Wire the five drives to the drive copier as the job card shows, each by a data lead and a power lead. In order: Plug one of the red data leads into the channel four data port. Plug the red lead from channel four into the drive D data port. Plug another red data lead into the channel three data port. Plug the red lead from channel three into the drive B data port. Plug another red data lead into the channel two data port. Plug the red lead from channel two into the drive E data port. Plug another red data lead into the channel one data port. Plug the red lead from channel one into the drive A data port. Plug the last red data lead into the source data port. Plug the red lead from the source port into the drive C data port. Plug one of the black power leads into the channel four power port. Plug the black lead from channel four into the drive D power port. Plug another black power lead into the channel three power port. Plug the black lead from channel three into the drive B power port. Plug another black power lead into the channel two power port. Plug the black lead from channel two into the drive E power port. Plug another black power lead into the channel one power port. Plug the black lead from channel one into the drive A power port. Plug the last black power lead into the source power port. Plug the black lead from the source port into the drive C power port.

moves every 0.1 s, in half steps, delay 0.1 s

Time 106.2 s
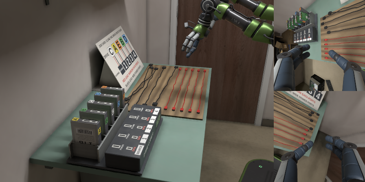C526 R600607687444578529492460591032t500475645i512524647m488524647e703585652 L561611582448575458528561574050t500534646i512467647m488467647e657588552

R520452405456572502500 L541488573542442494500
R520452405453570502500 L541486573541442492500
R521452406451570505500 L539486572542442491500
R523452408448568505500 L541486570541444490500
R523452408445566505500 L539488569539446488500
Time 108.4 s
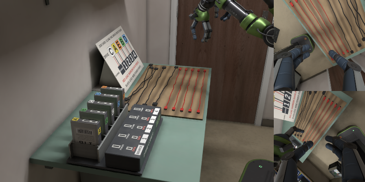C526 R610583638463593491585537538032t500475645i512524647m488524647e716588642 L582606620500600494444505583050t500534646i512467647m488467647e652586559

hold
hold
hold
B501501501
B505507507
B513517517
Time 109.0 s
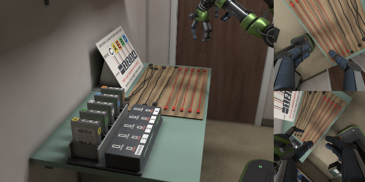C526 R610583638463593491585537538032t500475645i512524647m488524647e716588641 L582606619500600494444505583050t500534646i512467647m488467647e652586559

B522529528
B529539538
B533546544
B535550547
B535550547
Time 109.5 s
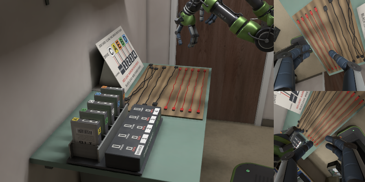C526 R583583615465593486579537549032t500475645i512524647m488524647e690588633 L557606593501600494434505575050t500534646i512467647m488467647e637586544

R510496501 B532545544
B527538538
B520529529
B513518518
hold
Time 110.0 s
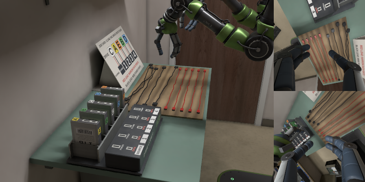C526 R556583584467593482571537560032t500475645i512524647m488524647e657588617 L533606558502600495424505565050t500534646i512467647m488467647e618586520

hold
hold
hold
hold
hold
